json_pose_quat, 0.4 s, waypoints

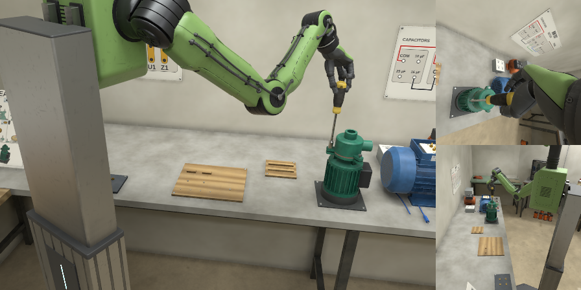R 610 -393 384, -16 -34 -93, 98 -19 -10, 34, tips 15 22 124, 24 71 126, 6 71 125, -10 40 66. Base. Camera -530 -760 767, 72 52 -46, 60 -80 2
{"arm": {"position": [0.610, -0.393, 0.384], "rotation": [0.078, 0.753, 0.630, -0.175], "gripper": 0.034, "thumb": [0.015, 0.022, 0.124], "index": [0.024, 0.071, 0.126], "middle": [0.006, 0.071, 0.125], "ring": [-0.010, 0.040, 0.066]}, "base": [0.000, 0.000, 0.000]}

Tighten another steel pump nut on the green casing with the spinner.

{"arm": {"position": [0.609, -0.390, 0.384], "rotation": [0.220, 0.591, 0.736, -0.245], "index": [0.024, 0.072, 0.126], "middle": [0.006, 0.072, 0.125]}}
